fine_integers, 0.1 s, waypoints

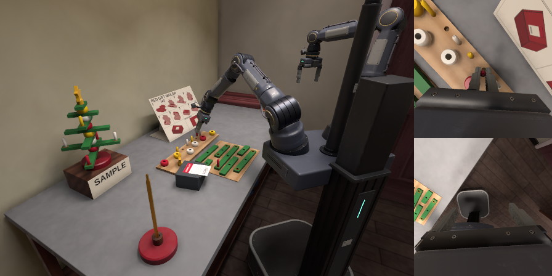R 407 -180 376, 0 0 -100, 0 -100 0, 110. L 569 441 75, 1 42 -91, 100 -3 0, 10. Base. Camera -653 719 656, 86 -24 -45, -28 -96 -1
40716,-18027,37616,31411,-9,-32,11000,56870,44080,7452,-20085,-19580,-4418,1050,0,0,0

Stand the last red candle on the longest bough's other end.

40720,-18090,37624,31416,-8,-13,11000,52145,38317,10304,-17616,-21440,-3830,0,5,-20,-6
